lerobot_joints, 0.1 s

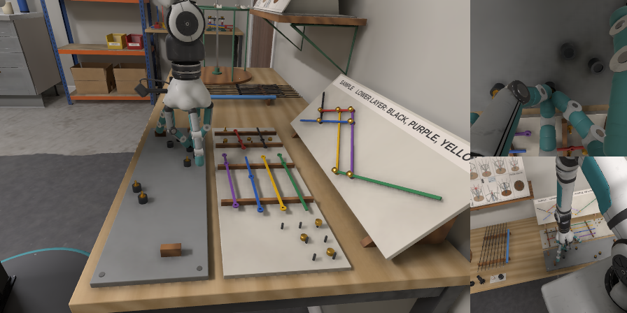R joints 1 52 112 0 16 -21, 512 -11 28, 0 0 -100, 94 34 0, 1, tips 0 -8 145, 96 -31 142, 7 7 146, -5 5 146, -96 -31 141. Torso joints 734. Camera 425 -589 320, 29 82 -49, 95 -31 4
{"j1.pos": 1.4, "j2.pos": 52.1, "j3.pos": 111.9, "j4.pos": -0.5, "j5.pos": 16.0, "j6.pos": -20.7, "grip.pos": 1, "thumb_x.pos": 0.0, "thumb_y.pos": -7.9, "thumb_z.pos": 145.5, "index_x.pos": 95.5, "index_y.pos": -31.3, "index_z.pos": 142.0, "middle_x.pos": 7.0, "middle_y.pos": 7.1, "middle_z.pos": 145.8, "ring_x.pos": -5.4, "ring_y.pos": 5.5, "ring_z.pos": 145.9, "little_x.pos": -96.0, "little_y.pos": -31.5, "little_z.pos": 141.3, "t1.pos": 733.8}

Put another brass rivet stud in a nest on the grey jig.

{"j1.pos": 1.5, "j2.pos": 52.3, "j3.pos": 111.7, "j4.pos": -0.5, "j5.pos": 16.0, "j6.pos": -20.8, "grip.pos": 1, "thumb_x.pos": 0.0, "thumb_y.pos": -8.9, "thumb_z.pos": 145.5, "index_x.pos": 95.9, "index_y.pos": -31.6, "index_z.pos": 141.8, "middle_x.pos": 8.0, "middle_y.pos": 7.1, "middle_z.pos": 145.8, "ring_x.pos": -6.4, "ring_y.pos": 5.5, "ring_z.pos": 145.9, "little_x.pos": -95.0, "little_y.pos": -31.5, "little_z.pos": 141.3, "t1.pos": 733.7}
